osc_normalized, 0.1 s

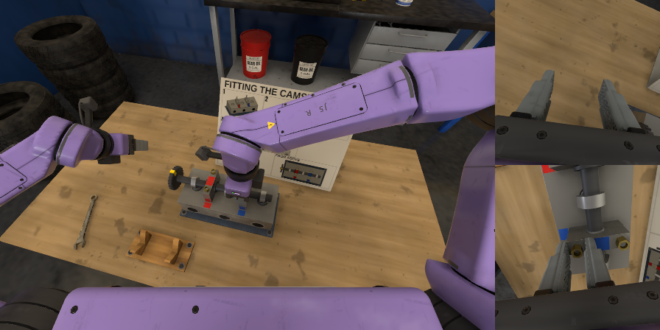R 337 12 155, 0 0 -100, 98 -21 0, 22. L 481 330 177, 62 0 -79, 0 -100 0, 58. Base. Head 0 56. Camera 121 0 612, 56 0 -83, 0 -100 0

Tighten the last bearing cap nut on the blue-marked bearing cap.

[-0.001, 0.004, 0.001, 0.001, 0.001, 0.356, 0.53, 0.000, 0.000, 0.000, 0.000, 0.000, 0.000, -0.24, 0.000, 0.000, 0.000, 0.000, 0.000]
